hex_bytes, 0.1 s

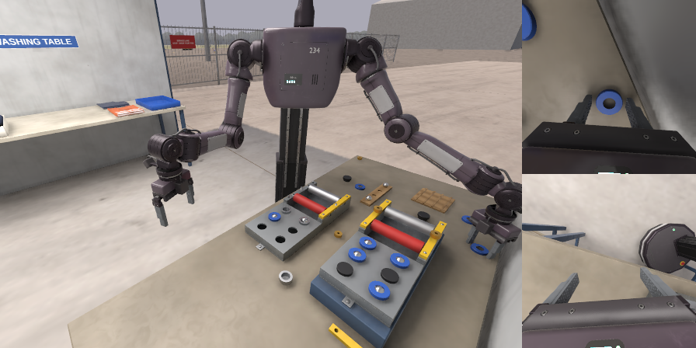R -257 452 597, 0 100 0, 41 0 91, 110. L 734 606 590, 0 100 0, 20 0 -98, 60. Base. Camera 619, 0 48 88, 100 0 0

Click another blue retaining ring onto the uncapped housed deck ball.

8008008008008008000008047FD806800800800AC7800800800
